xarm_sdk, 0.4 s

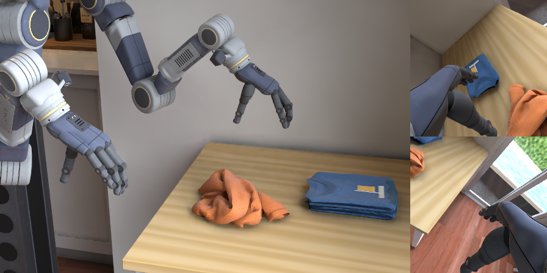R 306 -380 221, 0 0 -100, 100 0 0, 96, tips 15 -12 123, 21 106 124, 4 106 125, -13 107 122, -28 104 102. L 554 25 220, 0 0 -100, -100 0 0, 96, tips 15 12 123, 21 -106 124, 4 -106 125, -13 -107 122, -28 -104 102. Base. Camera 781 -1324 707, -24 90 -36, 97 26 -1
right.set_servo_cartesian([305.6, -379.9, 221.4, -179.8, -0.1, 90.0])
right.set_gripper_position(850)
right.move_thumb(14.9, -12.0, 123.1)
right.move_index(21.1, 105.6, 124.2)
right.move_middle(3.9, 106.3, 125.3)
right.move_ring(-12.5, 106.7, 121.6)
right.move_little(-28.2, 104.3, 102.2)
left.set_servo_cartesian([553.7, 25.1, 219.8, 179.8, 0.1, -90.0])
left.set_gripper_position(850)
left.move_thumb(15.0, 12.0, 123.1)
left.move_index(21.1, -105.7, 124.2)
left.move_middle(4.0, -106.2, 125.3)
left.move_ring(-12.5, -106.9, 121.5)
left.move_little(-28.1, -104.4, 102.2)
base.move(0.0, 0.0, 0.0)

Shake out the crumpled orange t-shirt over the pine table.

right.set_servo_cartesian([310.0, -372.2, 220.7, -179.8, -0.2, 91.5])
right.set_gripper_position(828)
right.move_thumb(14.9, -5.0, 124.1)
right.move_index(21.1, 98.6, 125.2)
right.move_middle(3.9, 98.3, 125.3)
right.move_ring(-12.6, 99.7, 121.6)
right.move_little(-28.1, 99.3, 105.2)
left.set_servo_cartesian([549.4, 26.3, 218.1, 179.8, 0.1, -91.5])
left.set_gripper_position(828)
left.move_thumb(15.0, 5.0, 124.1)
left.move_index(21.1, -98.7, 125.2)
left.move_middle(4.0, -98.2, 125.3)
left.move_ring(-12.6, -98.9, 121.5)
left.move_little(-28.1, -99.4, 105.2)
